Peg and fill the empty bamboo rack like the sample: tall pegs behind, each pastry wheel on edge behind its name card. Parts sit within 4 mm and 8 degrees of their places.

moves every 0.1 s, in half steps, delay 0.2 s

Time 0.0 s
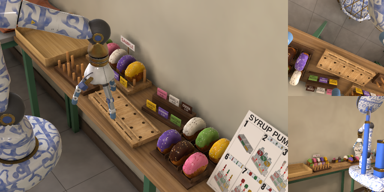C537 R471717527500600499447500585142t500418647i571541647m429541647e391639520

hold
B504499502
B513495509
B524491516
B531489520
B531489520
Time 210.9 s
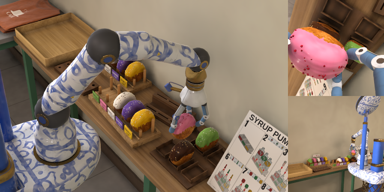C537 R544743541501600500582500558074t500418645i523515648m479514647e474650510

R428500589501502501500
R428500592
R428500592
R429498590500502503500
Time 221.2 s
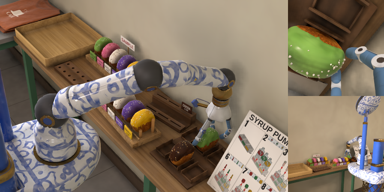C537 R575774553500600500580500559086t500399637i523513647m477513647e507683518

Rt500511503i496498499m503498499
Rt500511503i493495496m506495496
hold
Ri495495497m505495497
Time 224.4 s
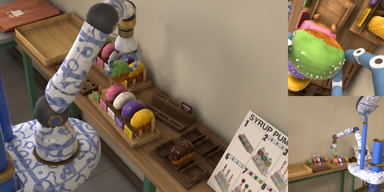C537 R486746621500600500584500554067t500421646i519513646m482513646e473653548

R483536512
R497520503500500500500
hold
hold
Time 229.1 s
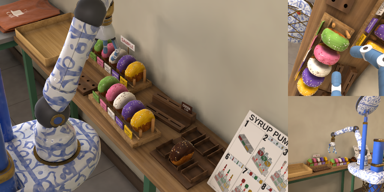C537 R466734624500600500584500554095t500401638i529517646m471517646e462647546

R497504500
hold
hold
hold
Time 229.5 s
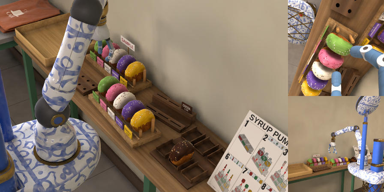C537 R464735623500600500584500554095t500401638i529517646m471517646e461647546

hold
hold
hold
hold
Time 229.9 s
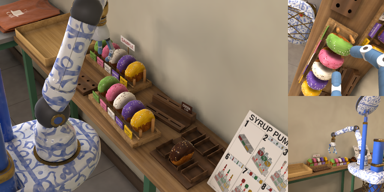C537 R464735623500600500584500554095t500401638i529517646m471517646e461647546

hold
hold
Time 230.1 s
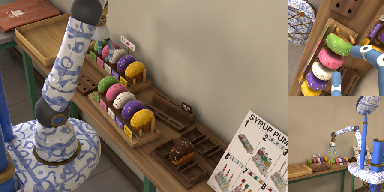C537 R464735623500600500584500554095t500401638i529517646m471517646e462647546

hold
hold
hold
hold
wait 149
done
